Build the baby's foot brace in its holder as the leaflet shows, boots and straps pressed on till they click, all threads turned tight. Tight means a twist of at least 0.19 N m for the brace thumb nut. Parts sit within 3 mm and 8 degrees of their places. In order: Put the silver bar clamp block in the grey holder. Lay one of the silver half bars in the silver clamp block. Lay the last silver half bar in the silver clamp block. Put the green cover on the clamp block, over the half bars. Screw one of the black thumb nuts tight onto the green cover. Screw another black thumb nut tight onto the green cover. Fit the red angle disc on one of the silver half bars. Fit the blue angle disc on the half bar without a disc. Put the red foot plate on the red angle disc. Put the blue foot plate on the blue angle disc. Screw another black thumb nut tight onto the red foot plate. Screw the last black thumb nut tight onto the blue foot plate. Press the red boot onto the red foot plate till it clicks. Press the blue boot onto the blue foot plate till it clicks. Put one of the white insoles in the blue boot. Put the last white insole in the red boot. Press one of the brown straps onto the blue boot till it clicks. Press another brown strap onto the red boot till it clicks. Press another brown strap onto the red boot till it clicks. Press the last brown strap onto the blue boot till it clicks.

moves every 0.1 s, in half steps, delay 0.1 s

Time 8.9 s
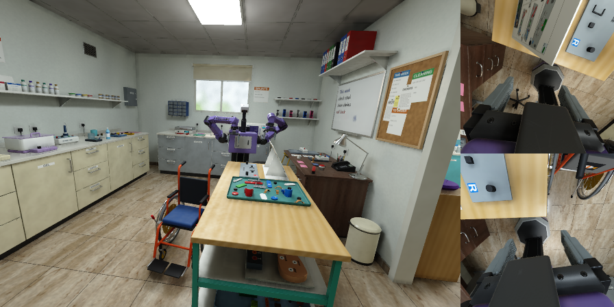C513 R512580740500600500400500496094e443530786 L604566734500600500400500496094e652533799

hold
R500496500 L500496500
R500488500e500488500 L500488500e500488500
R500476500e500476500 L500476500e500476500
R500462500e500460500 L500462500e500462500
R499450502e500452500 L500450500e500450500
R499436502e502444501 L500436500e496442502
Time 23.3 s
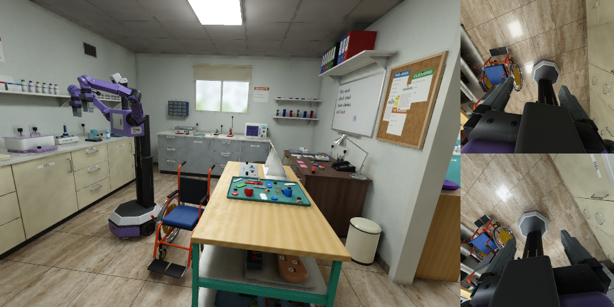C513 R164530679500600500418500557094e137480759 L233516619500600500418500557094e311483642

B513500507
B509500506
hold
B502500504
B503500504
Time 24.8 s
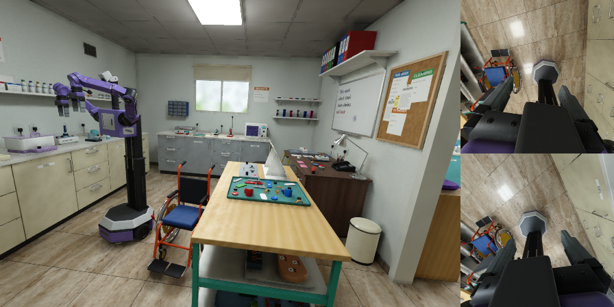C513 R158530651500600500413500549094e123480727 L232516598500600500413500549094e307483627

B544501523
L500500500 B548501526
B552501528
B554501529
L501502496 B557502532
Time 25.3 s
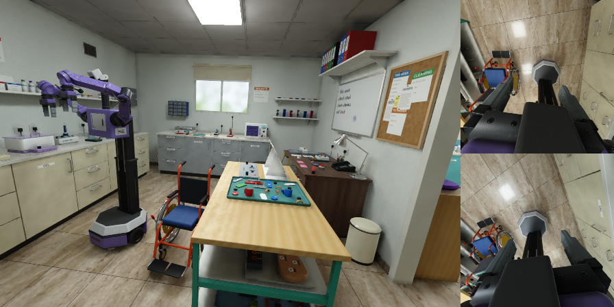C513 R154530623500600500409500542094e113480696 L233516577500600500409500541094e305483613

B560502534
B563502534
B565502534
B567502537
B569502538
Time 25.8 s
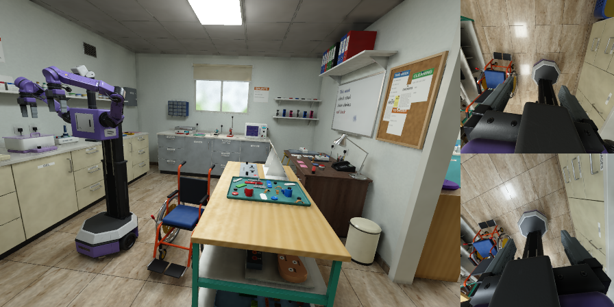C513 R153530585500600500405500530094e103480653 L236516549500600500405500530094e304483594

B571503539
B573503541
B575503541
B576503540
B577503542
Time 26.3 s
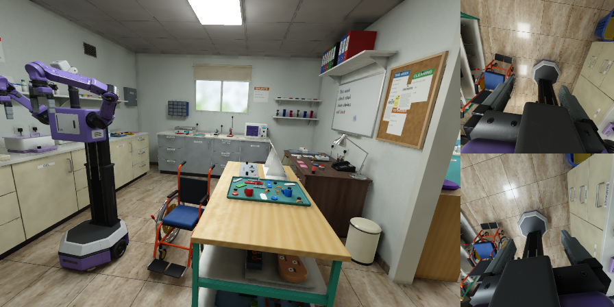C513 R157530541500600500401500516094e098480601 L245516517500600500401500516094e305483571

B578503543
B579503543
R503500500 B580504544
L503500500 B580504544
B580504543
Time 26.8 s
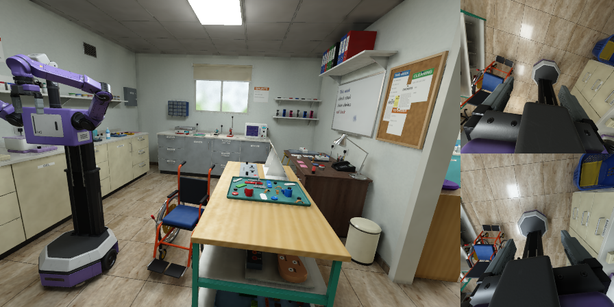C513 R170530489500600500400500499094e103480532 L261516481500600500400500498094e312483543

B580503541
B580503543
B580504543
B579504544
B578503541
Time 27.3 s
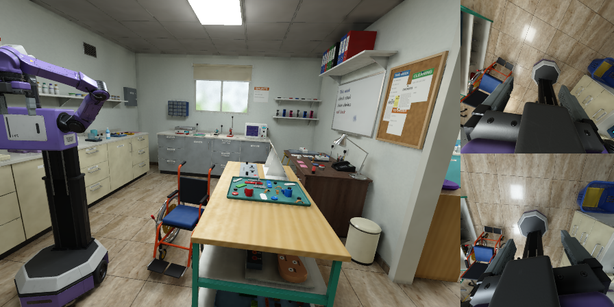C513 R188530448500600500401500485094e114480487 L279516453500600500401500484094e320483524

B577503540
B576503541
B575503541
B573503539
B572503538
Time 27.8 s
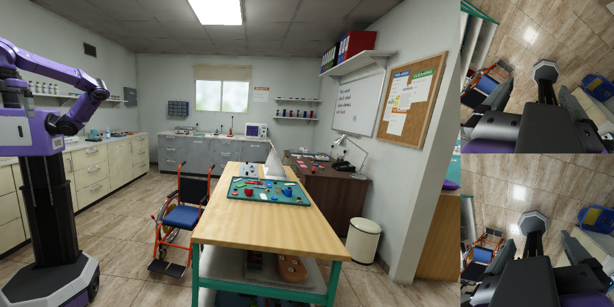C513 R216530404500600500405500468094e139480425 L306516424500600500405500468094e335483499

B570503536
B567503535
B565502534
B563502532
B560502530
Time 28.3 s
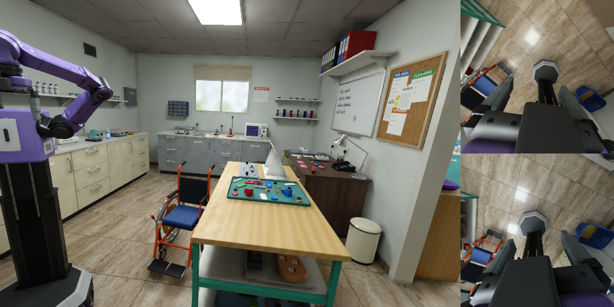C513 R244530373500600500410500456094e164480383 L330516404500600500410500455094e349483482

B557502530
B554501527
B551501526
B548501525
B545501524
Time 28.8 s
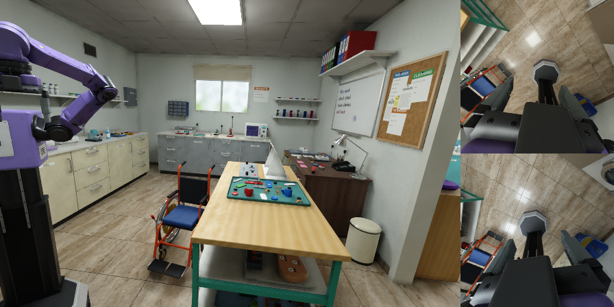C513 R268530352500600500415500447094e184480358 L350516392500600500415500447094e359483473

B542501521
B538501519
B534501517
R496498502 L497498500 B531500515
L496498502 B527500513
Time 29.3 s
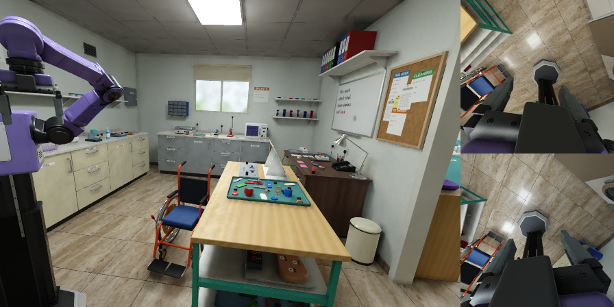C513 R290530336500600500420500440094e207480333 L368516383500600500420500439094e370483464

B523500512
B519500511
B516500509
B512500507
B507500505
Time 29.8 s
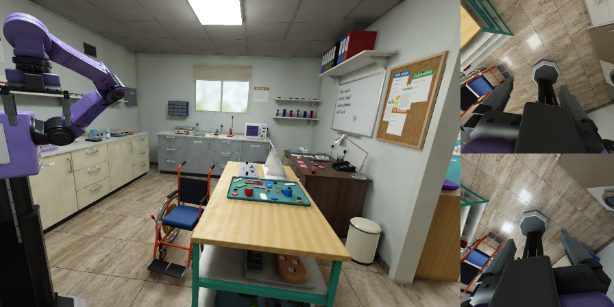C513 R299530329500600500422500437094e215480325 L376516379500600500422500437094e375483460

R499500502
hold
hold
hold
hold
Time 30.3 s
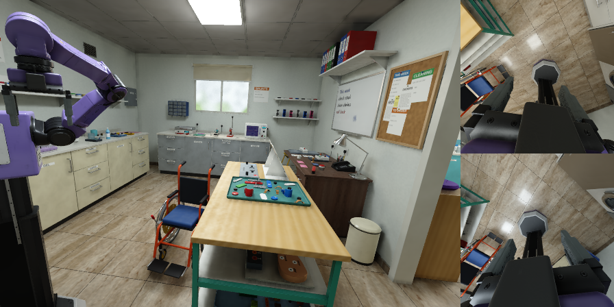C513 R300530328500600500423500437094e217480323 L377516379500600500423500436094e376483460

hold
hold
hold
hold
B501500500
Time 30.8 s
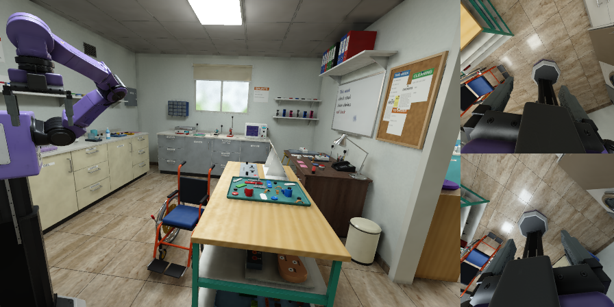C513 R301530328500600500423500436094e217480323 L377516379500600500423500436094e376483460

B504500501
B508500503
B512500505
B515500506
B519500506
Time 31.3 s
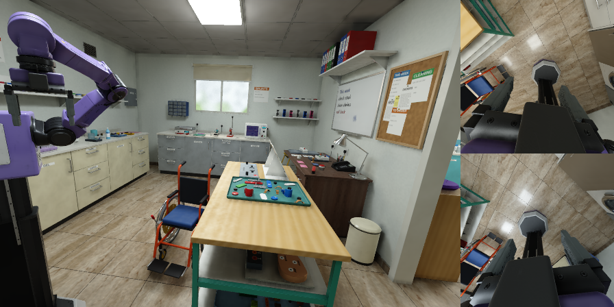C513 R304530326500600500424500436094e221480319 L380516378500600500424500435094e378483458

B522500507
B526500509
B529500511
B533500512
B536500514
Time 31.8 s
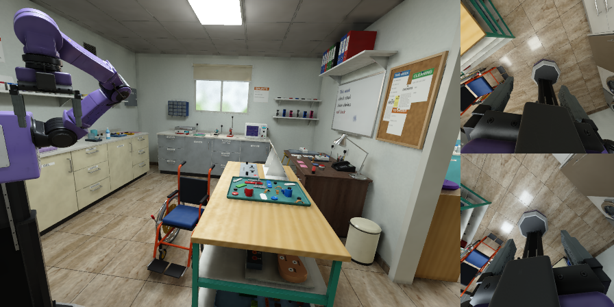C513 R314530319500600500425500433094e231480310 L388516372500600500426500433094e384483453

B540500516
B543501517
B546501518
B549501519
B551501519
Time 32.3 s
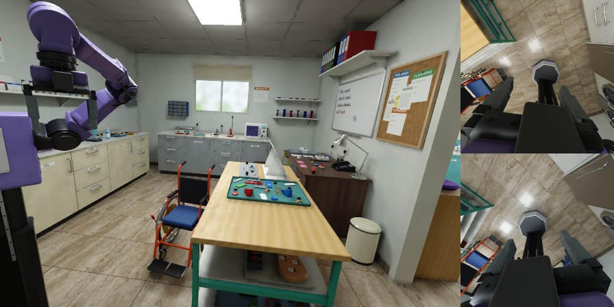C513 R336530305500600500430500429094e257480289 L407516363500600500430500428094e399483442

B554501521
B557501522
L502500501 B560501523
B562501525
B564502526
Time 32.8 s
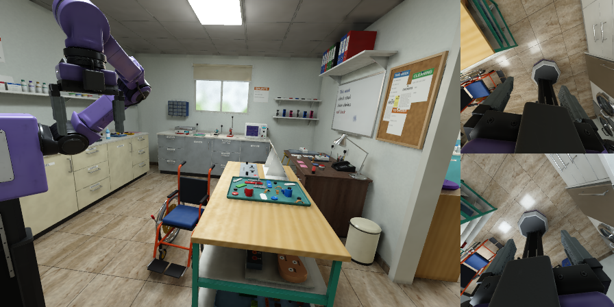C513 R365530289500600500436500423094e288480267 L431516353500600500436500423094e417483431

B567502527
R502500501 B569502526
B570502526
B572502527
B574502528
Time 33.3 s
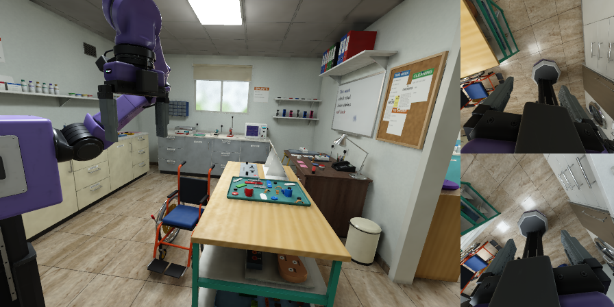C513 R398530275500600500443500418094e319480248 L458516345500600500443500418094e435483422

B575502529
B576502530
B578502529
B579502530
B579502531
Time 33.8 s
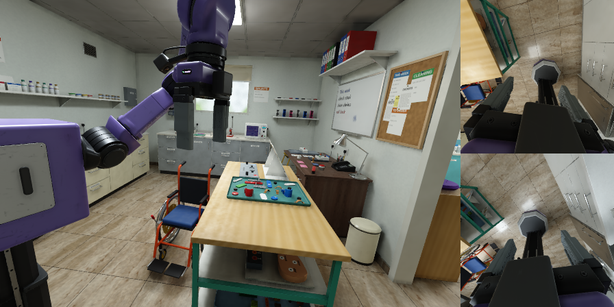C513 R440530262500600500452500413094e364480226 L492516337500600500452500412094e461483412

R502500501 B580502532
B580503532
B580503532
B581502530
B581502529
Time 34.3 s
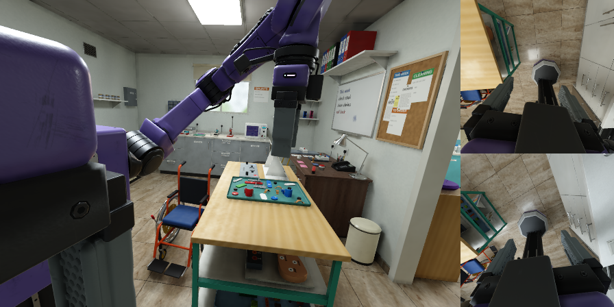C513 R486530253500600500462500407094e415480209 L529516333500600500463500407094e490483404

B580503532
B580503532
B580502529
B579502529
B578503531
